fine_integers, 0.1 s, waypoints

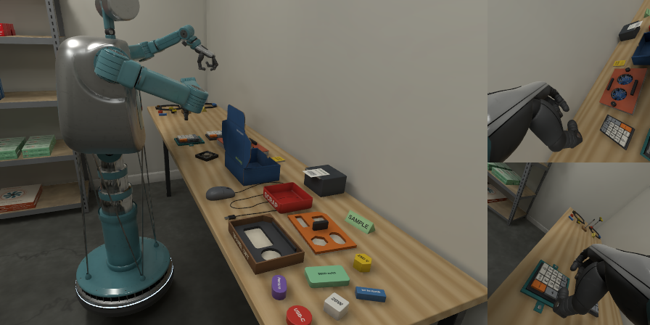R 369 177 939, 1 4 -100, 13 99 4, 24, tips 17 20 107, 16 75 107, 6 44 74. L 521 299 1163, 3 -1 -100, -94 35 -3, 12, tips 18 -28 106, 17 -66 108, 7 -43 74. Base. Camera 76 -1428 1358, 33 86 -38, 94 -35 3
36859,17666,93932,2088,31242,600,2447,1669,1984,10692,1630,7489,10723,635,4371,7394,52096,29863,116336,-17807,25630,-441,1171,1763,-2778,10619,1745,-6602,10785,668,-4297,7422,0,0,0

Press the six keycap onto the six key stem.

36788,17602,94025,2121,31329,587,2510,1633,2053,10666,1581,7491,10710,641,4372,7481,52107,29933,116263,-17811,25632,-428,1176,1776,-2787,10704,1779,-6547,10776,668,-4299,7435,0,64,1
